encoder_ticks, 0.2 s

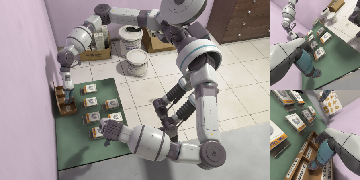R joints 112 43 -97 89 107 -42 -64, 818 -102 858, 33 1 -94, -4 100 0, 95, tips 21 0 153, 30 116 155, 5 116 155. L joints 71 67 -41 109 102 -69 -67, 649 312 922, 25 -1 -97, 5 100 0, 52, tips 21 -9 153, 21 -107 154, 9 -54 93. Torso joints 418. Base. Camera 728 979 2036, -23 -63 -74, -95 31 3
3320,2532,945,3055,3263,1576,1321,95,21,0,153,30,116,155,5,116,155,2861,2811,1579,3293,3203,1260,1287,52,21,-9,153,21,-107,154,9,-54,93,418,0,0,2048

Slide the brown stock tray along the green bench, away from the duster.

3303,2527,935,3045,3262,1597,1307,96,21,0,153,30,116,155,5,116,155,2859,2812,1579,3293,3203,1261,1286,52,21,-9,153,21,-107,154,9,-54,93,419,0,0,2048
